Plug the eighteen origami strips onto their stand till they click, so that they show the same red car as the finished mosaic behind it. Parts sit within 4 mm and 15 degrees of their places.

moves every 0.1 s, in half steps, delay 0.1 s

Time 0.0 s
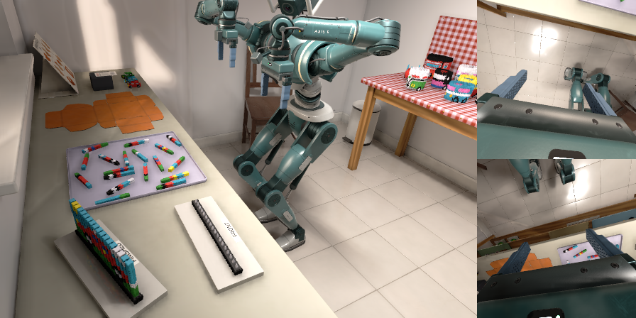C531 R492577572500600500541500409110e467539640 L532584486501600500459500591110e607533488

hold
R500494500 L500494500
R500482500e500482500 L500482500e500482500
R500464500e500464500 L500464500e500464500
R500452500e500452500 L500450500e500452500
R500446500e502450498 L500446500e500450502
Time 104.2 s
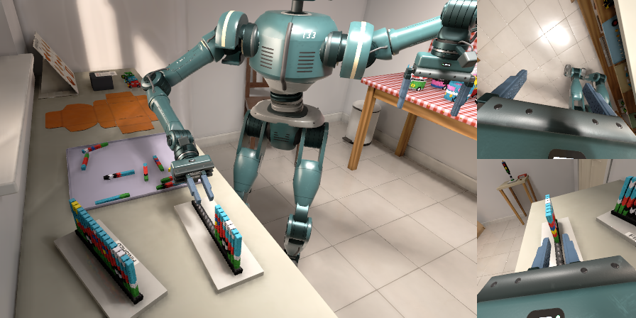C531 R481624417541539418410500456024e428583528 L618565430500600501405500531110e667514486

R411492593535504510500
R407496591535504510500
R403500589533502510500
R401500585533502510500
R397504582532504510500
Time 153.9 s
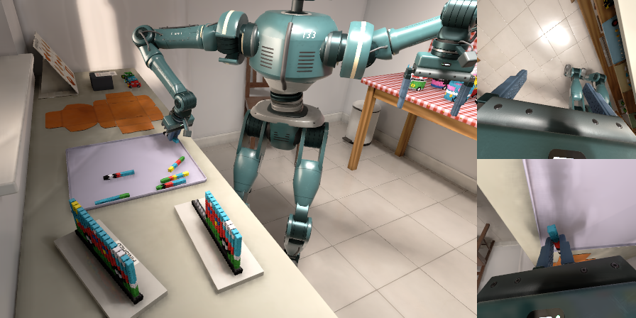C531 R441640529467587537425500434013e417555558 L618565430500600500405500531110e667514486

R520440391492500496500
R526452387482502491500
R530462388467504486500
R532470394457506480500
R536474396453506477500
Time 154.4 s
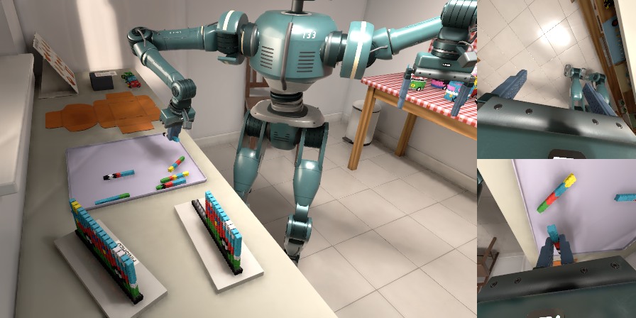C531 R447628503475594523424495436013e417554547 L618565430500600501405500531110e667513486

R540478396453506475500e498486496
R544480394453504473500
R546482396453504473500
R550486399455506473500
R552490399456506471500
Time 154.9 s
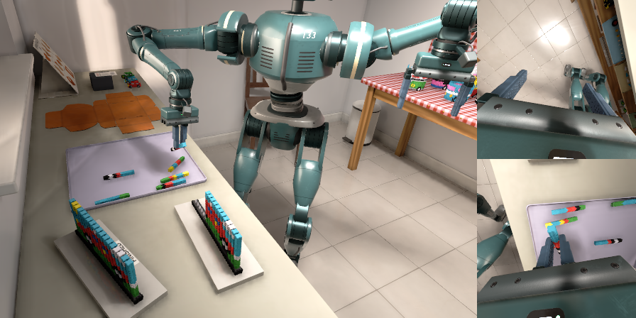C531 R460622473500598479418488444013e417553544 L618565430500600501405500531110e667514486

R556492401456504469500
R558494403454504469500
R559496407454506467500
R559500409454506465500
R559504413454504465500
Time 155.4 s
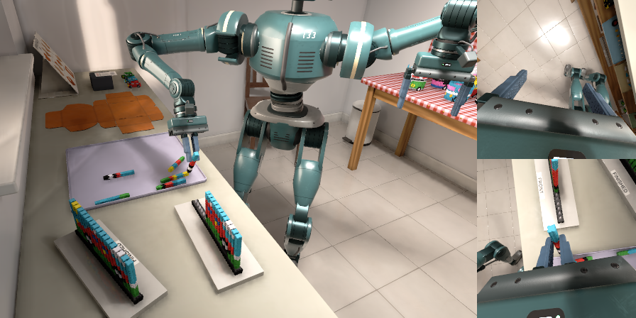C531 R475620448524578443412492452013e418559538 L618565430500600501405500531110e667514486

R557508419456502465500
R554510429460500468500
R547512441469500474500
R535516454483500487500
R520514469e519542485
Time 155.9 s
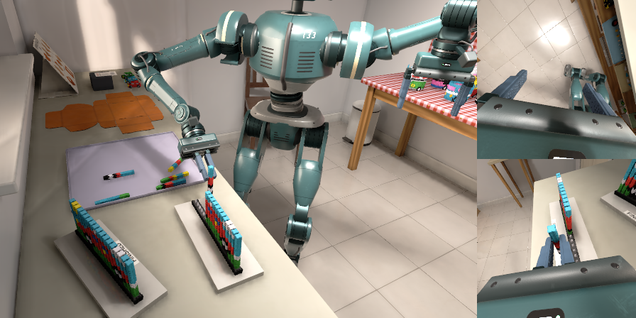C531 R488622432539551424411500454013e422572533 L618565430500600501405500531110e667514486

R509506486498502498500e510524495
Re504510502
R500500502500500500500
hold
hold
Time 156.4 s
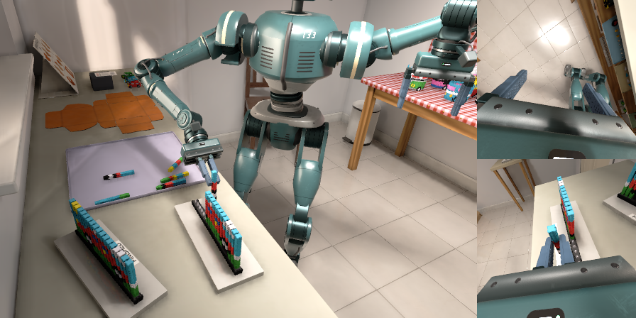C531 R489623429539550423411500455013e425578531 L618565430500600501405500531110e667514486

hold
R489504481
R478508463500498498500
R476508457498498498500
R480506461
R490504467
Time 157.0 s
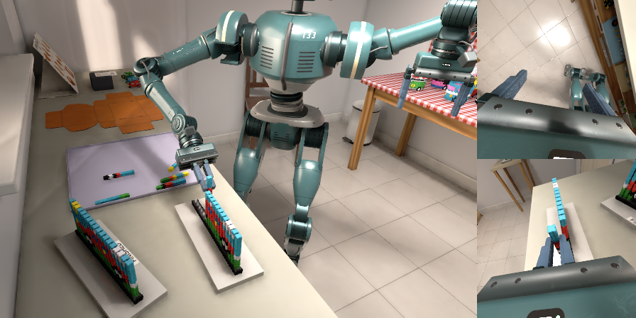C531 R486625422540549423411500454013e426575525 L618565430500600501405500531110e667514486

R495502474
R499502484
R501502490
R500506496
R502508498
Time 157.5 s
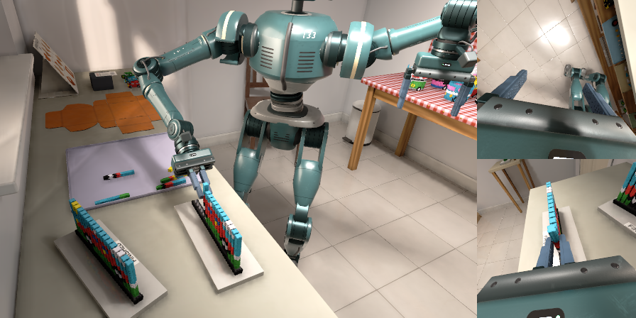C531 R485626417540549423411500454013e427575521 L618565430500600501405500531110e667514486

R502512500
R500516500
R500522500
R500528500
R500512498
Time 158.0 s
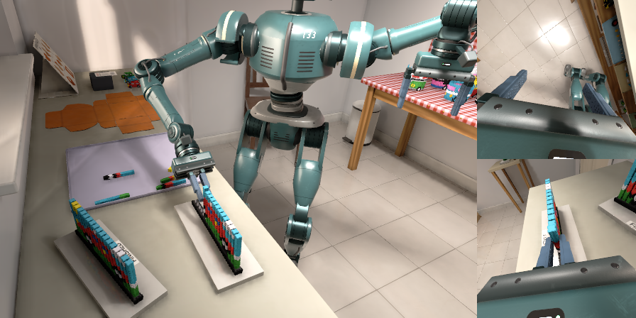C531 R485629417540549423411500454014e428577521 L618565430500600501405500531110e667514486

hold
hold
hold
R500508500500500500511
R500506500
hold
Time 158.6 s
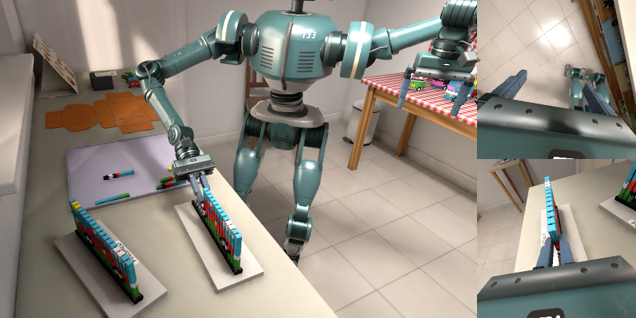C531 R485630417540548422411500454017e428578521 L618565430500600500405500531110e667514486

R500496500
R500496500
R496494504
R487486519
R476476537500500502500
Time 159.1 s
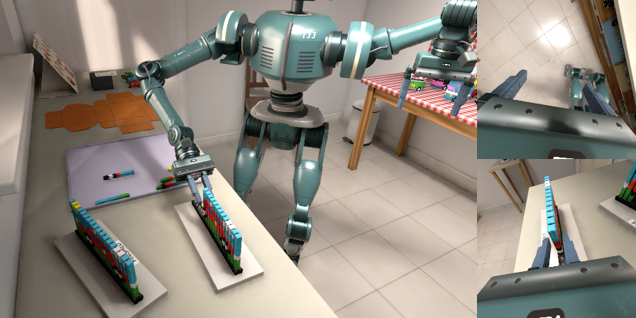C531 R484629417540548422411500454024e427577523 L618565430500600501405500531110e667514486

R459470556501498514500e465452550
R444470569500494530500
R440478571502490544500
R440488567503486556500
R441494561507482560500
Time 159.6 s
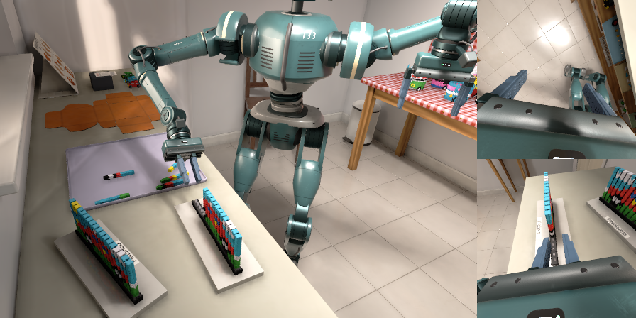C531 R472623433531557424416479450024e419563537 L618565430500600501405500531110e667514486

R439498561509480561500
R437502561513478561500
R433506560515476559500e494462536
R433508560517476555500
R431512560517474555500
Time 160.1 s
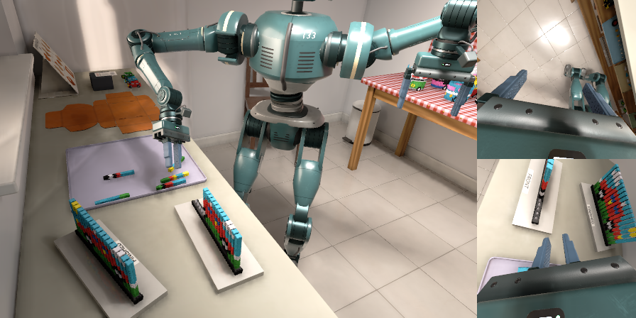C531 R457623447511574433445448434024e417555546 L618565430500600501405500531110e667514486

R433518558521472553500
R433518554523472551500
R431520552527472550500
R433524552529470550500
R433526550531468548500
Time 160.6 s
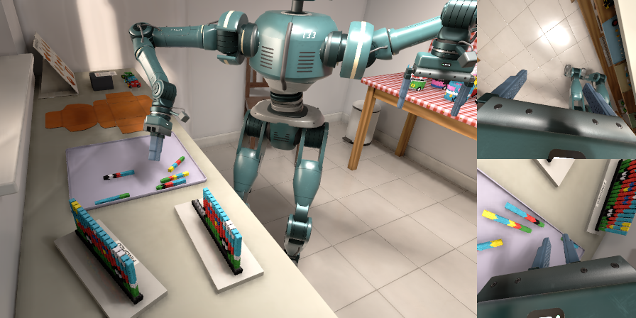C531 R439627462488584448490447416024e417552554 L618565430500600501405500531110e667514486

R435528546533468546500
R440532541538468544500
R444534537540466540500
R444538531538470534500
R447540525534476528500e498500470
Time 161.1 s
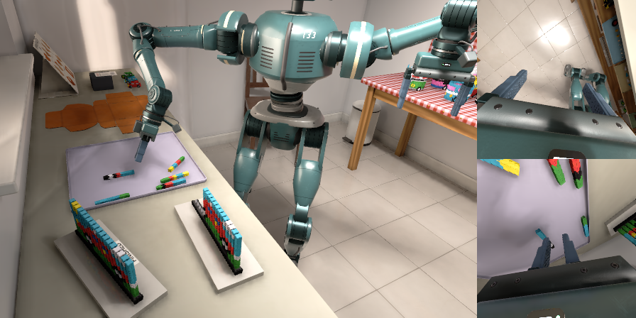C531 R421635475463588470536484408024e417553553 L618565430500600501405500531110e667514486

R457540514521486517500
R470534504508494508500
R484522501
R494508500500500500500
hold
